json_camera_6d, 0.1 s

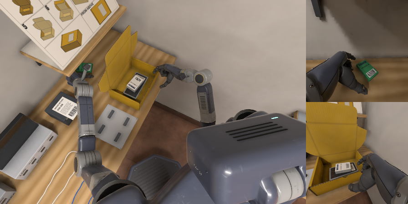R 27 -119 917, -65 43 62, -40 -90 19, 48, tips 15 4 124, 15 89 125, 6 44 74, -10 41 66, -21 39 60. L -390 -161 973, 8 -31 95, 94 34 4, 72, tips 15 12 123, 15 -105 123, 6 -43 75, -10 -40 66, -21 -39 60. Base. Camera 889, 11 -43 -90
{"right": {"position": [0.027, -0.119, 0.917], "rotation": [-0.640, 0.123, -0.758, -0.402, -0.895, 0.194], "gripper": 0.048, "thumb": [0.015, 0.004, 0.124], "index": [0.015, 0.089, 0.125], "middle": [0.006, 0.044, 0.074], "ring": [-0.010, 0.041, 0.066], "little": [-0.021, 0.039, 0.060]}, "left": {"position": [-0.390, -0.161, 0.973], "rotation": [0.330, -0.889, -0.319, 0.941, 0.336, 0.036], "gripper": 0.072, "thumb": [0.015, 0.012, 0.123], "index": [0.015, -0.105, 0.123], "middle": [0.006, -0.043, 0.075], "ring": [-0.010, -0.040, 0.066], "little": [-0.021, -0.039, 0.060]}, "base": [0.000, 0.000, 0.000]}

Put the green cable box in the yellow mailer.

{"right": {"position": [0.027, -0.119, 0.917], "rotation": [-0.640, 0.122, -0.759, -0.401, -0.895, 0.194], "gripper": 0.048, "thumb": [0.015, 0.004, 0.124], "index": [0.015, 0.090, 0.125], "middle": [0.006, 0.044, 0.074], "ring": [-0.010, 0.041, 0.066], "little": [-0.021, 0.039, 0.059]}, "left": {"position": [-0.389, -0.170, 0.980], "rotation": [0.312, -0.899, -0.306, 0.947, 0.319, 0.027], "gripper": 0.072, "thumb": [0.015, 0.012, 0.123], "index": [0.015, -0.105, 0.123], "middle": [0.006, -0.043, 0.075], "ring": [-0.010, -0.041, 0.067], "little": [-0.021, -0.039, 0.059]}, "base": [0.000, 0.000, 0.000]}
